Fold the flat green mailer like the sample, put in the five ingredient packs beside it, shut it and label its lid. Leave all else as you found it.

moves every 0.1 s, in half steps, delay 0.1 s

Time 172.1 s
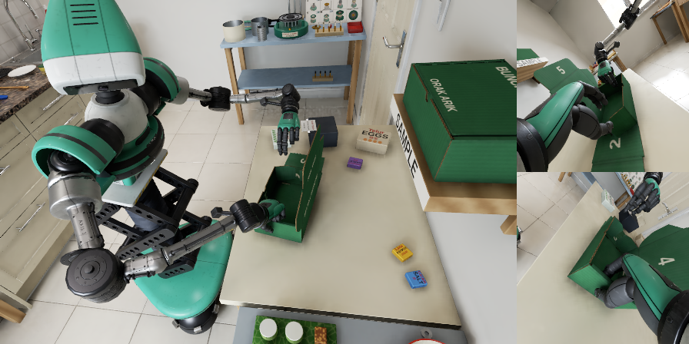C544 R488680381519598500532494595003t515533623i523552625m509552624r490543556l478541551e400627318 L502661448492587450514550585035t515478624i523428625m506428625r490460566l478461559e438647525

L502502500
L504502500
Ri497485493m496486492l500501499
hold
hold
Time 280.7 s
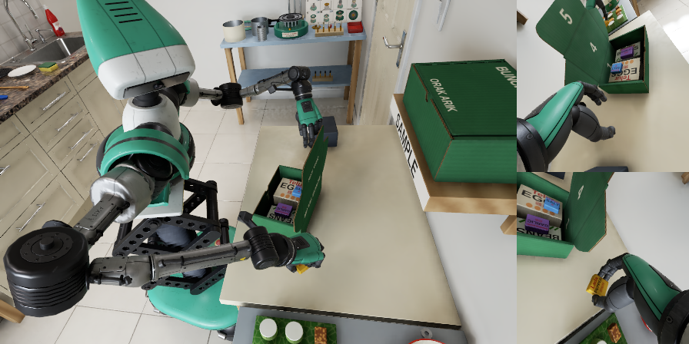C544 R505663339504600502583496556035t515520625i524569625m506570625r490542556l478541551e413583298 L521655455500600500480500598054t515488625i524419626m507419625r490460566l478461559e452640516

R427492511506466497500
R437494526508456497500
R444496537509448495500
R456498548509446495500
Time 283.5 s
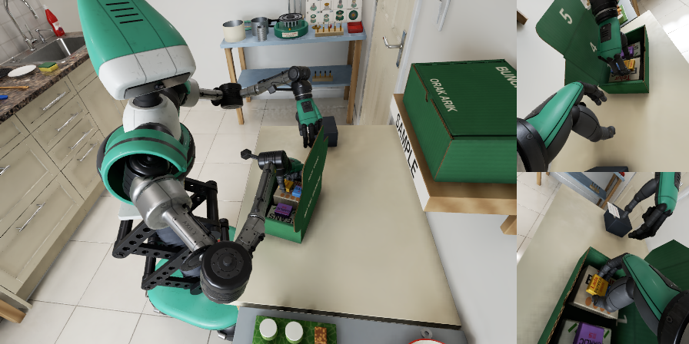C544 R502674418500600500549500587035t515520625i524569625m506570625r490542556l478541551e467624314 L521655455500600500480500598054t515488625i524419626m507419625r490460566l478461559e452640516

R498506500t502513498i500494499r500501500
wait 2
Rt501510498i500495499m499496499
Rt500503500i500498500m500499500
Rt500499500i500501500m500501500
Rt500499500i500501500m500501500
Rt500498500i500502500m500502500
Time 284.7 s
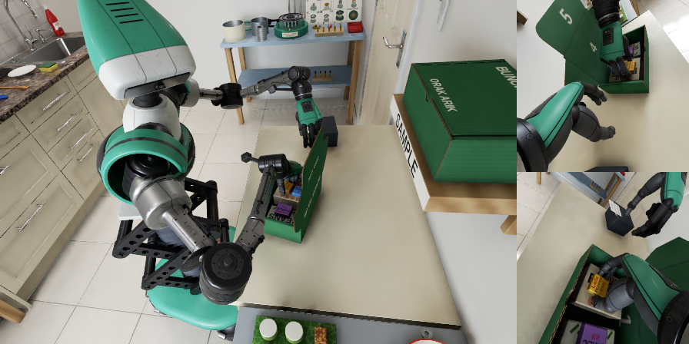C544 R502675418500600500549500587043t515516625i524574626m506574625r490543556l478541551e466624314 L521655455500600500480500598054t515488625i524419626m507419625r490460566l478461559e452640516

Rt500499500
Rr500497504l500500502
Rr500498504l500501503
hold
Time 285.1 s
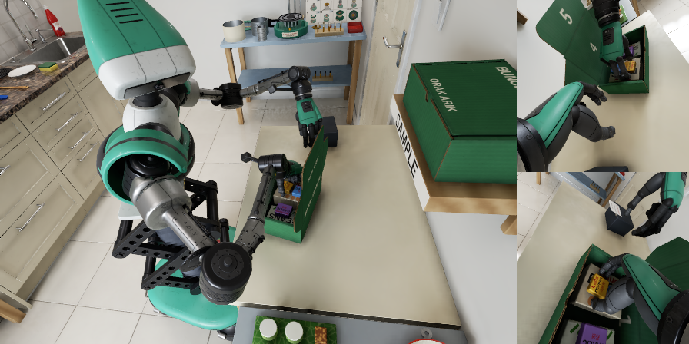C544 R502675418500600500549500587054t515512625i524581626m506581625r490541561l478539556e466624314 L521655455500600500480500598054t515488625i524419626m507419625r490460566l478461559e452640516

Rr500500502l500500503
Rr500500502
hold
R500496500l501500501
R500476500
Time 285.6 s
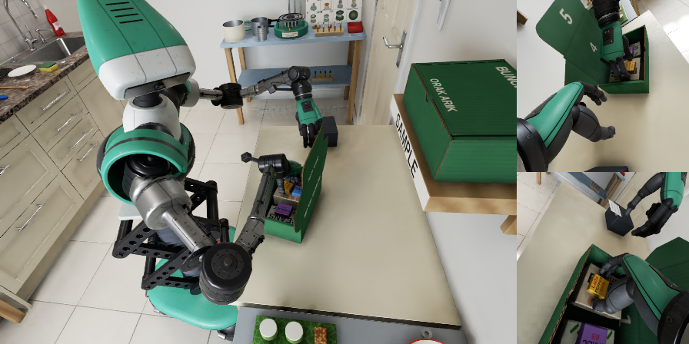C544 R502675418500600500549500587054t515512625i524581626m506581625r490540565l478539559e466624314 L521655455500600500480500598054t515488625i524419626m507419625r490460566l478461559e452640516

R500454500
R500444500
R500448500
R500462500
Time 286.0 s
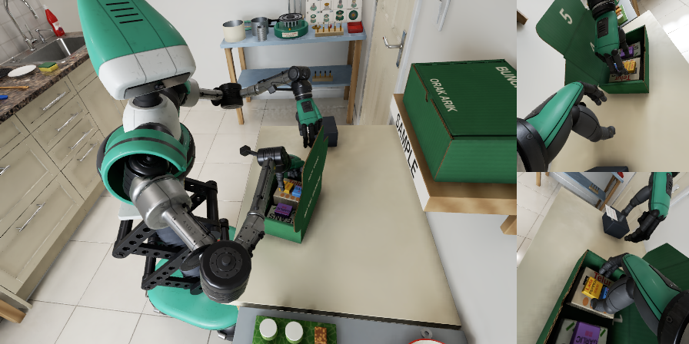C544 R502665418500600500549500587054t515512625i524581626m506581625r490540566l479539560e467621314 L521655455500600500480500598054t515488625i524419626m507419625r490460566l478461559e452640516

R500478500
R500490500
hold
hold
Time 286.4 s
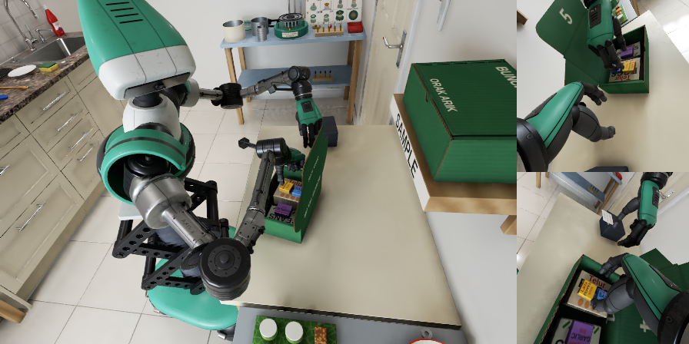C544 R502661418500600500549500587054t515512625i524581626m506581625r490540566l479539560e468620314 L521655455500600500480500598054t515488625i524419626m507419625r490460566l478461559e452640516

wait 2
R500500502500498500500 L500500502 B500501499
L500500504500498500500 B499501497
R502500504500498500500 L499500506 B499502495
R502498504500498500500 L499498506500498500500 B499503494
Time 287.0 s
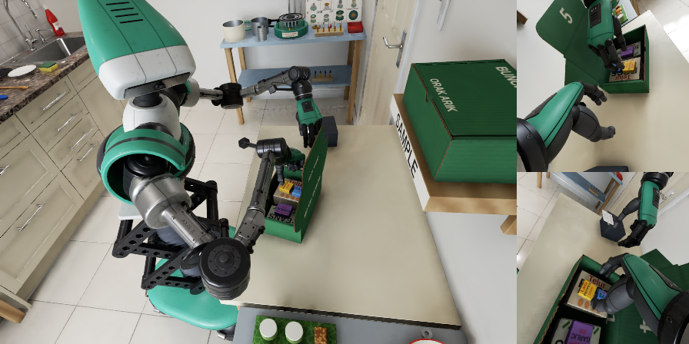C544 R502661418500600500548500588054t515512625i524581626m506581625r490540566l479539560e467620315 L521655456500600500480500598054t515488625i524419626m507419625r490460566l478461559e452640517

R503498506500498500500 L499498506500496500500 B499503492
R505500507500496500500 L501500510500496500500 B498504491
R507500507500496500500 L499500510500496500500 B497505489
R507498509500496500500 L500500512500496500500 B497505488
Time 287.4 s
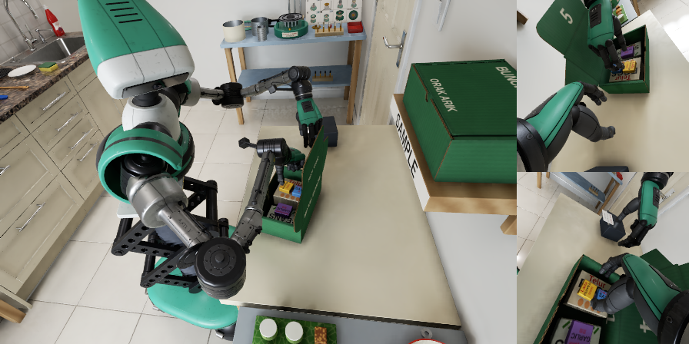C544 R502661418500600500549500587054t515512625i524581626m506581625r490540566l479539560e465621316 L521655455500600500480500598054t515488625i524419626m507419625r490460566l478461559e453640518

R505498511500494498500 L498498514500494500500 B497505486
R507500511500494500500 L500500514500494500500 B497506485
R509500511500494500500e511496509 L500500516500494500500 B497507484
R510500513500492500500 L500498518500494500500 B497507483
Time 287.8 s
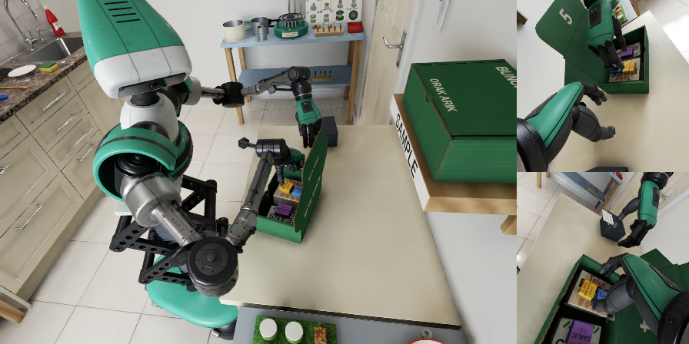C544 R502661418500600500549500587054t515512625i524581626m506581625r490540566l479539560e461621317 L521655455500600500480500598054t515488625i524419626m507419625r490460566l478461559e454641519

R510500515500492500500 L501498520500492500500 B497508481
R510500515500492500500 L500500518500492500500 B496509480
R512498515500492500500 L501500520500492500500 B496509480
R512498515500492500500 L499500522500492500500 B496509479
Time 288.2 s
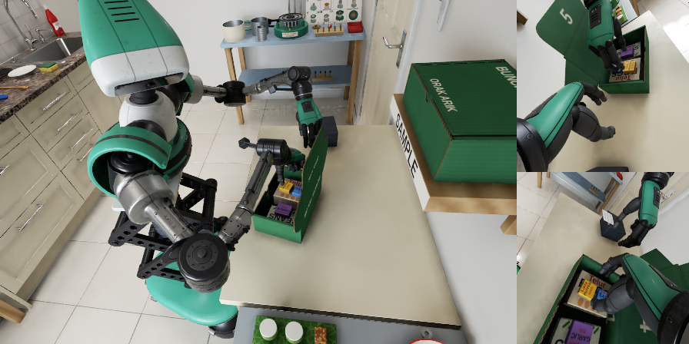C544 R502661418500600500548500588054t515512625i524581626m506581625r490540566l479539560e456621320 L521655455500600500480500598054t515488625i524419626m507419625r490460566l478461559e456641522

R512498517500492500500 L501498522500490500500 B496509478
R512500517500492500500 L501500522500490500500 B495509477
R510500517500492500500 L501500522500492500500 B495510476
R512500517500490498500 L499498522500492500500 B495510476
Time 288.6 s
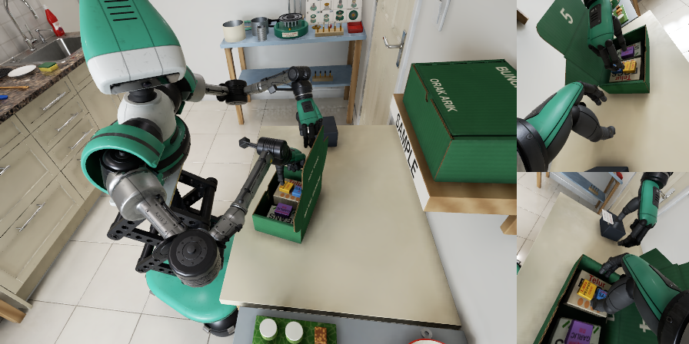C544 R502661417499600500549500587054t515512625i524581626m506581625r490540566l479539560e451622322 L521655455500600500480500598054t515488625i524419626m507419625r490460566l478461559e457641524

R514500518500490498500 L499498524500490500500 B495510476
R512500519500490500500 L501500526500490500500 B495510476
R512500517500490500500 L501500524500490500500 B495511475
R514498518500490500500 L499500524500490500500 B495511475
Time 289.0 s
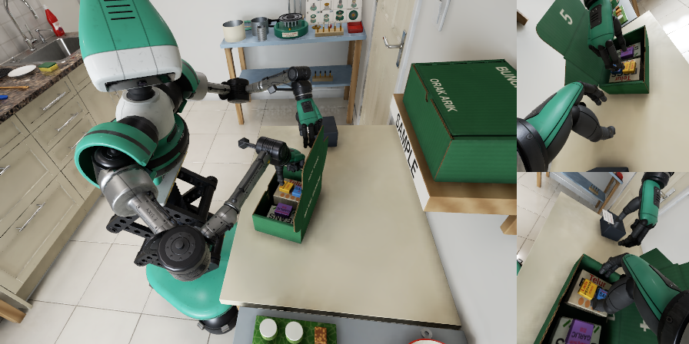C544 R502661417500600500549500587054t515512625i524581626m506581625r490540566l479539560e444623327 L521655455500600500480500598054t515488625i524419626m507419625r490460566l478461559e460641527

R515498520500490500500 L499500524500490500500 B495511475
R514498518500492500500 L501498524502490500500 B496510475
R512500517500492500500 L501500522502490500500 B496510475
R512500517502490500500 L501500522500492500500 B495510476
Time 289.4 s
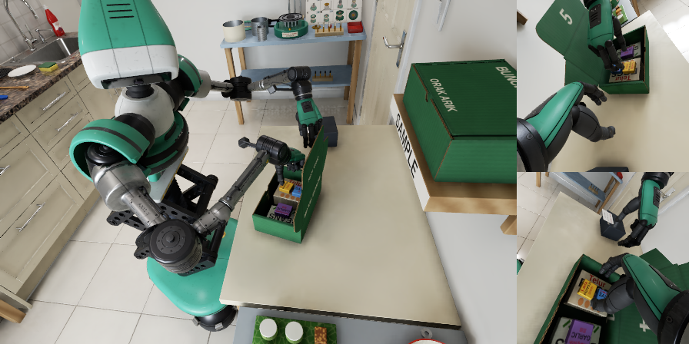C544 R502661417500600499549501587054t515512625i524581626m506581625r490540566l479539560e440623330 L521655455500600500480500598054t515488625i524419626m507419625r490460566l478461559e462640530

R512500517502490500500 L499500524500492500500 B495510476
R512498519500490498500 L499498524500490500500 B495510477
R512500517500492500500 L501498522500490500500 B496510478
R512500515500492500500 L501500522500492500500 B496509478
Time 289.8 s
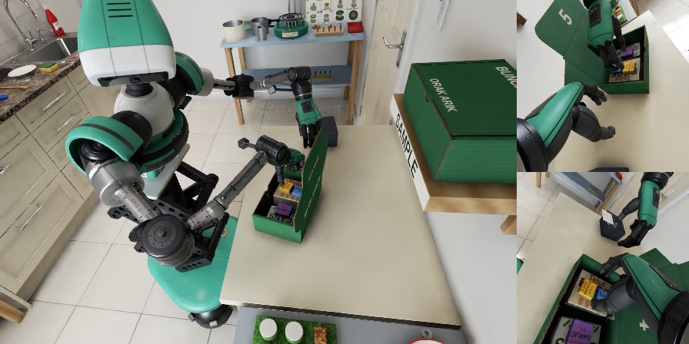C544 R502661417500600500549500587054t515512625i524581626m506581625r490540566l479539560e433624336 L521655455500600500480500598054t515488625i524419626m507419625r490460566l478461559e465640533

R512500515500492500500 L501500520500492500500 B496509479
R510500515500492500500 L500500518500492500500 B496508480
R510498513500492500500 L500498518500492500500 B496508481
R510498513500492500500 L500500518500494500500 B496508482
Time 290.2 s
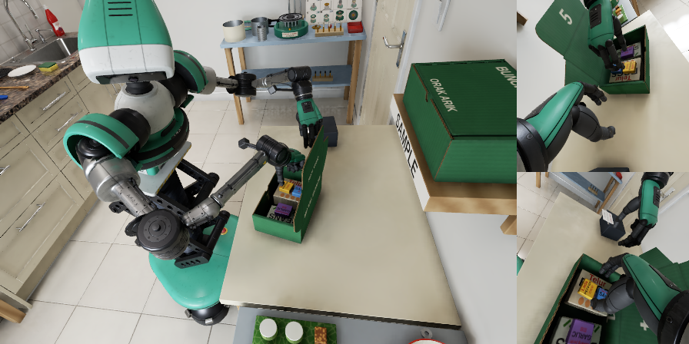C544 R502661417500600500549500587054t515512625i524581626m506581625r490540566l479539560e429624340 L521655455500600500480500598054t515488625i524419626m507419625r490460566l478461559e467639536

R509500511500494500500 L500500516500494500500 B496507483
R510500513500494500500 L500498516500494500500 B497506484
R507500509 L500498512500494500500 B497506485
R507498507500496498500 L500500512500494500500 B498506487
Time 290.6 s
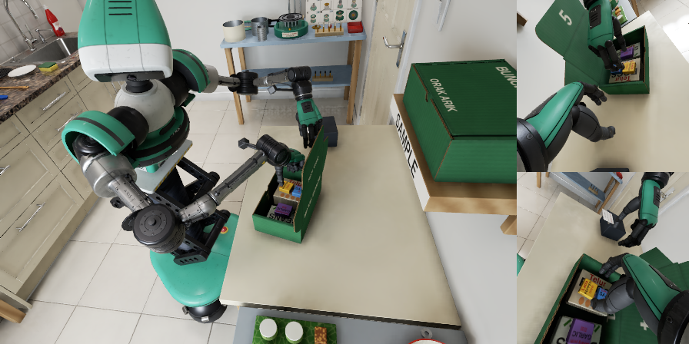C544 R502661417499600500549500587054t515512625i524581626m506581625r490540566l479539560e426625344 L521655454500600500481500598054t515488625i524419626m507419625r490460566l478461559e469639538

R507498509500496498500 L500500512500496500500 B498505488
R505498509500496500500 L501498510500496500500 B498504490
R505500505500496500500 L501500508 B498504491
R502500504 L499500506500498500500 B499503493
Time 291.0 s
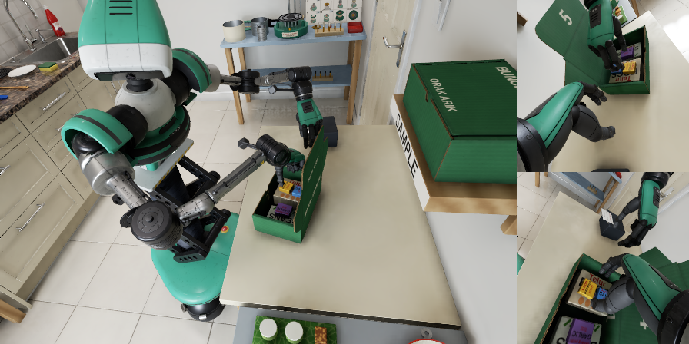C544 R502661417500600500549500587054t515512625i524581626m506581625r490540566l479539560e424625346 L521655454500600500481500598054t515488625i524419626m507419625r490460566l478461559e471638539

R502500504500498500500 L499500506500498500500 B499502494
B499501496
R500498500 L500498502 B499501498
R500498500
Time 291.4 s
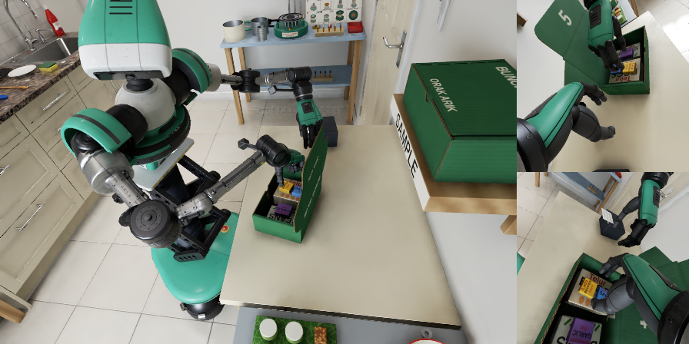C544 R502661416500600500550500587054t515512625i524581626m506581625r490540566l479539560e423625347 L521655454500600500481500598054t515488625i524419626m507419625r490460566l478461559e471638539

hold
hold
hold
R482492456511518509500t500503500i500497500m500497500 L514494502484488518500t500497500i500503500m500504500
R467486413522536515500t500509500i500491500m500491500 L529490506469474538500t500491500i500509500m500509500
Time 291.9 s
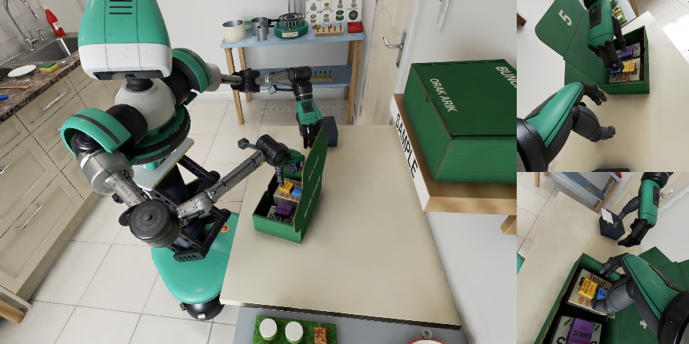C544 R502661416499600501551500586054t515512625i524581626m506581625r490540566l479539560e421625345 L521655454499600499480501598054t515488625i524419626m507419625r490460566l478461559e471638539

R460486392527542519500t500501500i500498500m500498500 L535488506462470547500t500488500i500512500m500511500
R460486394527542519500t500506499i500497499m500498499r500500499l500500499 L535488506462470547500t500496499i500502499m500502499
R459486396527544521500t500502500i500496500m500498500r500500501l500499500e411492453 L533490508461470545500t500500499i500502500m500502500
R459486396527542521500t500504500m500495500r500500501e412486461 L533492508461468545500t500501500
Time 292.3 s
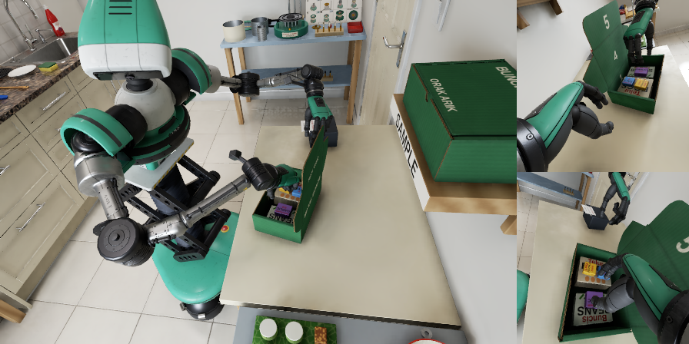C544 R494658397491598519572493569044t515517625i524576626m506577625r490540566l479539560e407626336 L527653454472592472460515590035t515478625i524428625m507428625r490460566l478461559e470642538

R463486396527542519500t500504500i500495500e418490470 L531494508461468545500t500495500i499504500m500503500
R465486400529542519500t500505500m500496500e423488477 L531492506461470545500t500499500i500502500
R472488405534540518500t500504499i500497499m500499500r500500499l500501499e431490482 L531496506464470547500t500499500
R483486411538540513500t500501500i500499500m500499500r500501500l500501500 L529494504464470547500t500496499i500503499m500503499r500500499
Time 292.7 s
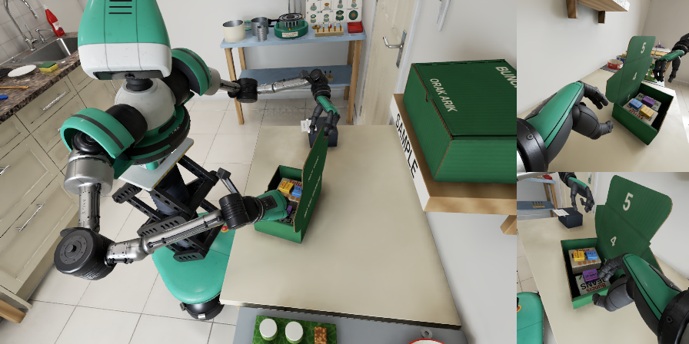C544 R486655376487589543591494541033t515523624i524570625m506571625r490540566l479538560e388624329 L533650455455566440434521572032t515477624i523430625m507430625r490460566l478461559e467647536

R492490418542538511500t500502500i500499500m500499500 L527496505461470545500t500499500i500501500m500501500r500500501
R499488426547538506500t500506499i500497500m500497499r500500498l500500499 L527494505461470545500t500498500i500502500m500501500r499500500
R508492433553538503500t500501500i500499500m500499500r499500500l501500500 L524496501463470545500t500495500i500503500m500502500r500500498l501500499
R517492439555538501500t500498500i500501500 L519496492467472540500t500500501i500499500m500499500r500501500l501500500
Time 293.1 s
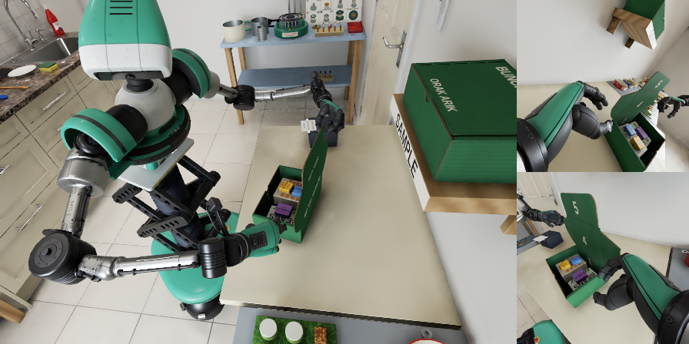C544 R484652359497570571599493511027t515526624i524568625m506570625r490541566l479539559e377623327 L539648455454529416415512551029t515476624i524431625m507431625r490460566l478461559e462654533

R526492448558536497500r500500501l500500501 L499498464477480527500r500500501
R530492454560538495500e494544515 L482500440488490514500t500503500l500500501
R533492458562538494500i500501500e495562525 L484500454
R532492468558534493500e498572532
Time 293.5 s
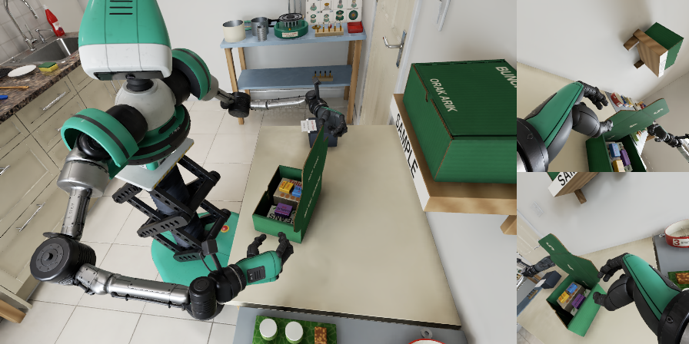C544 R490649347521534592598494480029t515525624i524569625m506569625r490540566l479539560e375630329 L541646448464504407407500536030t515475625i524431625m507431625r490460566l479461559e457660530

R533498504540524495500e502566532
R531500538520514498500e507550527 L500500502
R523498541508506499500e506534519
R513498525e505520511
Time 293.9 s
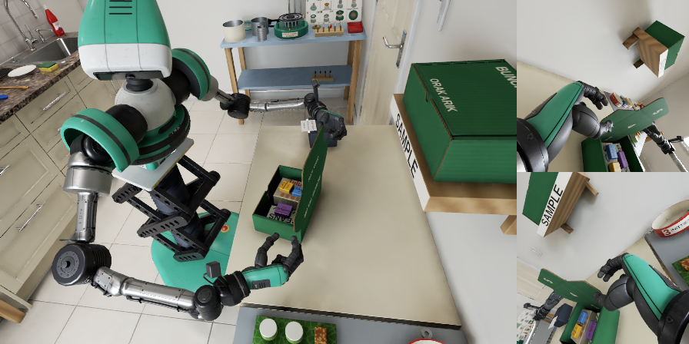C544 R497647347539505592592500461030t515524624i524569625m506569625r490540566l479539560e375643335 L540646446464504407407500536030t515476624i524431625m507430625r490460566l479461560e457660530

R505500509e503510506
Re500502502
hold
hold
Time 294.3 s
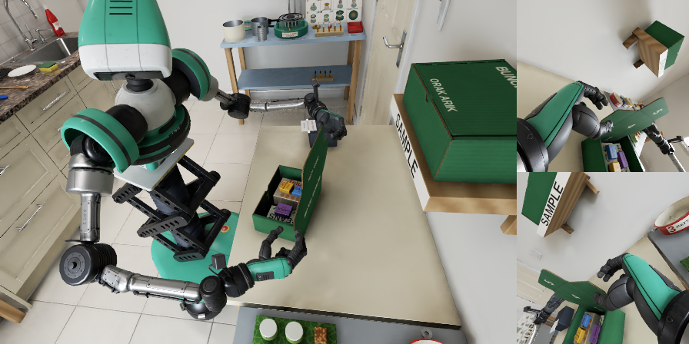C544 R499647350540504592592500460030t515524624i524569625m506569625r490540566l479539560e376646337 L540646446464504407407500536030t515476624i524431625m507430625r490460566l479461560e457660530

hold
R505502528502504500500t500502500i500498500m500498500 L489500473t500498500i500502500m500502500
R513502553502506500500t500503500i500499500m500499500l500500499 L480502450500502500500t500496500m500501500r500500499
R517502554500506500500t500501500i500499500m500499500 L477502446t500492498i499503499m500503499r500500497l500500498
R517502540t500502500i500499500m500499500 L483500460t500499500i500501500m499500500r501500500l501500500
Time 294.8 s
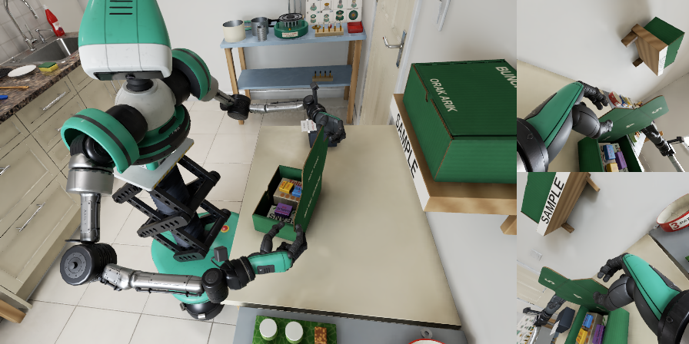C544 R501647357542503591591500458027t515526624i524568625m506568625r490540566l478539559e375647338 L537647440463504407407500537026t515473624i524432625m507432625r490460566l479461560e457662527

R511502523t500506499i500497499m500497499r500500498l501500499 L489500475t500497500i500502500m500502500r500500499l501500500
R503500508t500501500i500499500m500499500r499500500l501500500 Lt500503501i500499501m500500501r500500501l500500501
Rt500498500r500500501l500500501
Rm500501501r500500501 Li500499500r500500501
